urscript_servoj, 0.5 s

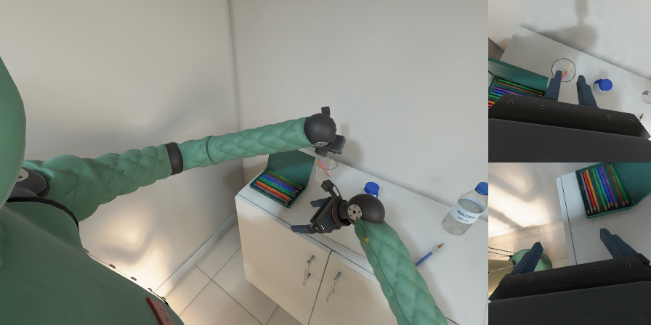R joints 29 33 -44 116 -107 70 -36, 634 6 89, 0 73 -68, 100 -1 0, 110. L joints 53 27 -58 107 22 -93 66, 849 51 199, 65 6 -76, 14 -99 4, 30. Torso joints 744. Camera 154 -196 764, 55 51 -66, 64 -77 -6
servoj([0.5020, 0.5784, -0.7699, 2.0165, -1.8715, 1.2239, -0.6348]) # right
rq_move(0) # right
servoj([0.9202, 0.4662, -1.0069, 1.8682, 0.3923, -1.6269, 1.1550]) # left
rq_move(186) # left
set_torso([0.744])

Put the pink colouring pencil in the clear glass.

servoj([0.5023, 0.5781, -0.7700, 2.0153, -1.8713, 1.2239, -0.6355]) # right
servoj([0.9571, 0.4651, -0.9766, 1.9484, 0.4360, -1.7347, 1.1630]) # left
